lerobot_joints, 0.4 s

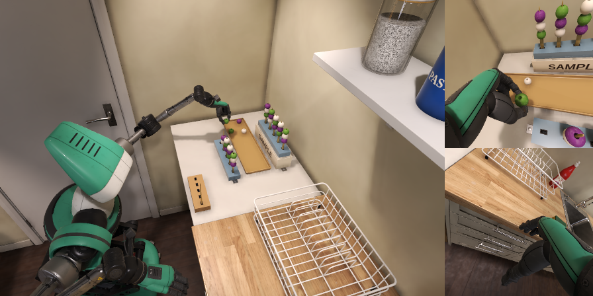R joints 79 118 -25 130 110 -74 26, 401 -356 92, 0 0 -100, 100 0 0, 96, tips 15 -12 123, 21 106 124, 4 106 125, -13 107 122, -28 104 102. L joints 106 61 -49 76 59 -89 53, 665 459 107, 23 -24 -94, -74 -67 -1, 11, tips 15 -29 124, 15 -66 125, 6 -43 65, -10 -41 58, -21 -40 52. Torso joints 100. Base. Camera 541 -723 988, 7 74 -67, 100 -9 0
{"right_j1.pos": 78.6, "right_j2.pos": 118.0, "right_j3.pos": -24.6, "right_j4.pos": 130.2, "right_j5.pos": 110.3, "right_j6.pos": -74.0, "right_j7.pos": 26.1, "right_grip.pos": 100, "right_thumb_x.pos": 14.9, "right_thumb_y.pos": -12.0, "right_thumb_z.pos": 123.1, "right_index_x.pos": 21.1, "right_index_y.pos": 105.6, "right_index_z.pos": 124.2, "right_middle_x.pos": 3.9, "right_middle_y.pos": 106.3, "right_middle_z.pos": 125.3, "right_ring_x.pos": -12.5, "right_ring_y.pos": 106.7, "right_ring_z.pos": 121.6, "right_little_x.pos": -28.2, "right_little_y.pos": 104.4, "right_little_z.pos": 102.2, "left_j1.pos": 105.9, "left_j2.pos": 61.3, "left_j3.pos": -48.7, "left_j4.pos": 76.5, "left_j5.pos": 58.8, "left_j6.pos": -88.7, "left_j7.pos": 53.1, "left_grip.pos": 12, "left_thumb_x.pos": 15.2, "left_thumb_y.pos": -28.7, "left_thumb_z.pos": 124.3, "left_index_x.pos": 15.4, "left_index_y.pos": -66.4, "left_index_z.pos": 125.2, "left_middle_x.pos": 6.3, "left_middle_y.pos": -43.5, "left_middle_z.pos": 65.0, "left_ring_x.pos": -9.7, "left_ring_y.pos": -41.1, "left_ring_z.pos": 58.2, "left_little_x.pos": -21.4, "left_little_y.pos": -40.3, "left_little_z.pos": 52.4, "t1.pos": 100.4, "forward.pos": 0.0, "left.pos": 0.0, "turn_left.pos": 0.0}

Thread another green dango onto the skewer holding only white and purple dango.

{"right_j1.pos": 78.6, "right_j2.pos": 118.0, "right_j3.pos": -24.6, "right_j4.pos": 130.2, "right_j5.pos": 110.3, "right_j6.pos": -74.0, "right_j7.pos": 26.1, "right_grip.pos": 100, "right_thumb_x.pos": 14.9, "right_thumb_y.pos": -12.0, "right_thumb_z.pos": 123.1, "right_index_x.pos": 21.1, "right_index_y.pos": 105.6, "right_index_z.pos": 124.3, "right_middle_x.pos": 3.9, "right_middle_y.pos": 106.3, "right_middle_z.pos": 125.3, "right_ring_x.pos": -12.6, "right_ring_y.pos": 106.7, "right_ring_z.pos": 121.6, "right_little_x.pos": -28.2, "right_little_y.pos": 104.3, "right_little_z.pos": 102.2, "left_j1.pos": 109.0, "left_j2.pos": 58.4, "left_j3.pos": -45.2, "left_j4.pos": 79.6, "left_j5.pos": 65.9, "left_j6.pos": -93.8, "left_j7.pos": 45.5, "left_grip.pos": 0, "left_thumb_x.pos": 16.0, "left_thumb_y.pos": -35.8, "left_thumb_z.pos": 122.7, "left_index_x.pos": 16.1, "left_index_y.pos": -59.4, "left_index_z.pos": 123.2, "left_middle_x.pos": 6.3, "left_middle_y.pos": -44.3, "left_middle_z.pos": 64.5, "left_ring_x.pos": -10.5, "left_ring_y.pos": -41.8, "left_ring_z.pos": 57.6, "left_little_x.pos": -21.0, "left_little_y.pos": -40.2, "left_little_z.pos": 52.4, "t1.pos": 100.5, "forward.pos": -0.1, "left.pos": 0.0, "turn_left.pos": 0.0}
